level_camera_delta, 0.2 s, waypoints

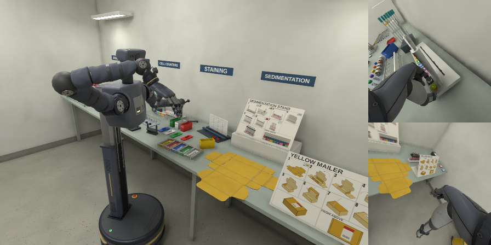R -74 289 895, 0 100 0, 97 0 -24, 96, tips 15 -12 123, 21 106 124, 4 106 125, -13 107 122, -28 104 102. L -33 730 2098, 16 98 12, 60 0 -80, 19, tips 15 -24 124, 15 -73 125, 7 -43 74, -10 -40 64, -22 -39 59. Base. Camera 777, 1 36 93, 100 -2 0

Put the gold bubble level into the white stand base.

R500500499 L501481496500501499499t500500500i500503500m500500500r500500501l500500500 B501500500
